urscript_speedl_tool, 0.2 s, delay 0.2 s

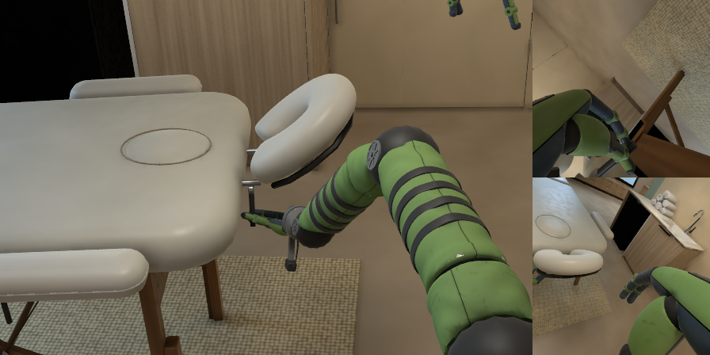R 373 461 1399, 0 100 0, -59 0 81, 118, tips 15 -28 141, 23 110 144, 6 110 144. L -99 878 1419, -82 10 57, -54 -48 -69, 7, tips 14 -30 147, 23 -51 144, 6 -53 144. Camera 1483, -4 48 87, 100 8 0

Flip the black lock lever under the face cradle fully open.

speedl(in_tool([0.000, 0.000, 0.000, 0.00, 0.00, 0.00]), a=5) # right
rq_move(0) # right
set_thumb([0.000, 0.000, 0.000]) # right
set_index([0.000, 0.000, 0.000]) # right
set_middle([0.000, 0.000, 0.000]) # right
speedl(in_tool([-0.010, 0.033, -0.019, 0.21, 0.09, 0.60]), a=5) # left
rq_move(255) # left
set_thumb([0.002, 0.017, 0.007]) # left
set_index([0.002, -0.017, 0.009]) # left
set_middle([0.000, -0.009, 0.005]) # left
